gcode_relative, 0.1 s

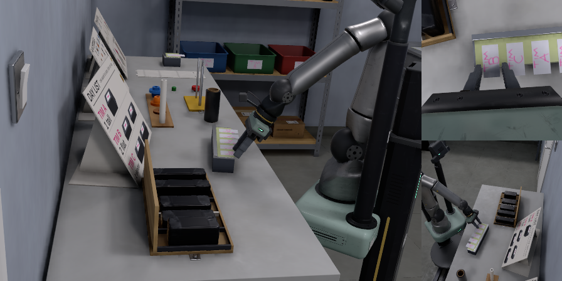R 318 219 861, 44 27 -86, 52 -86 0, 38. Base. Camera -316 1559 1472, 44 -82 -37, -86 -50 8

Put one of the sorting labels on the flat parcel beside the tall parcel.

G91 G1 X0.0 Y0.0 Z0.0 A0.0 B0.0 C-0.2 S33.2
